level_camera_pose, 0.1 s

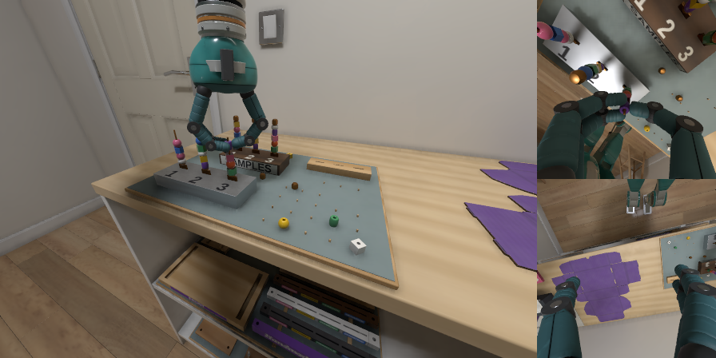R 292 -194 35, 0 100 0, -83 0 56, 126, tips 0 -75 146, 12 74 147, -12 74 147. L -64 101 285, -4 100 -2, 96 4 29, 2, tips 0 12 129, 12 -8 131, -12 -8 131. Base. Head 34 29. Camera 193, 0 48 88, 100 0 0
R573451259500600500417500556126t500500500i500500500m500500500 L484525321496600498596504529002t500500500i500500500m500500500 B500500500 E500500

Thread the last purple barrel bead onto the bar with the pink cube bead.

L484527322496600498596504529000t500499500i500501500m500501500
